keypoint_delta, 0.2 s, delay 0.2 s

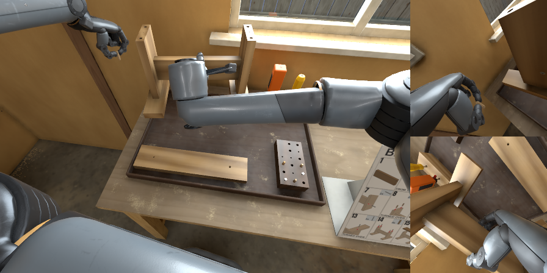R -14 335 506, 1 -1 100, 1 100 1, 63, tips 16 11 124, 28 91 125, 6 91 125, -17 91 121. L -293 345 596, 0 100 1, -46 1 -89, 0, tips 17 -35 107, 25 -54 108, 6 -45 63, -14 -42 57. Base. Camera 1463, 0 80 59, 100 0 0

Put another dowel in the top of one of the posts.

R498587512499515501498486501t505545486i497465495m500479496r500491500 L501499498499499501499499501t501496498i500505497m500500500r500501501 B500500500
